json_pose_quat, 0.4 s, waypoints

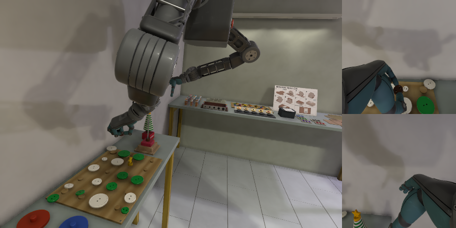R 259 -304 266, 31 52 -79, 95 -20 24, 96, tips 15 -12 123, 21 106 124, 4 106 125, -13 107 122. L 301 158 140, 17 -31 -94, -90 -44 -1, 10, tips 18 -30 106, 18 -65 107, 6 -45 62, -10 -44 55. Base. Camera -83 799 479, 24 -92 -30, -96 -27 7
{"right": {"position": [0.259, -0.304, 0.266], "rotation": [0.101, -0.712, -0.624, -0.305], "gripper": 0.096, "thumb": [0.015, -0.012, 0.123], "index": [0.021, 0.106, 0.124], "middle": [0.004, 0.106, 0.125], "ring": [-0.013, 0.107, 0.122]}, "left": {"position": [0.301, 0.158, 0.140], "rotation": [0.089, 0.836, -0.519, 0.154], "gripper": 0.010, "thumb": [0.018, -0.030, 0.106], "index": [0.018, -0.065, 0.107], "middle": [0.006, -0.045, 0.062], "ring": [-0.010, -0.044, 0.055]}, "base": [0.000, 0.000, 0.000]}

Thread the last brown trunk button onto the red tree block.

{"left": {"position": [0.282, 0.086, 0.173], "rotation": [0.124, 0.694, -0.696, 0.137], "gripper": 0.000, "thumb": [0.018, -0.039, 0.102], "index": [0.019, -0.055, 0.103], "middle": [0.007, -0.045, 0.062]}}
